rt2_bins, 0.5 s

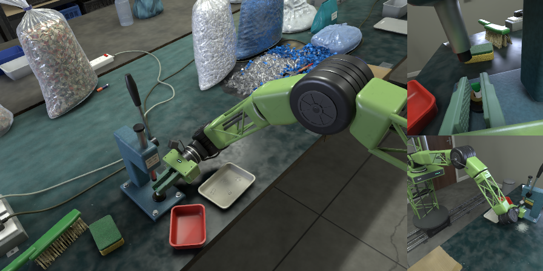R 1090 293 53, 0 98 -19, 100 0 0, 17. Base. Camera 524 545 753, 59 -48 -65, -69 -71 -10

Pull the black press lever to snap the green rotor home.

0 128 107 136 129 129 128 212 128 128 128
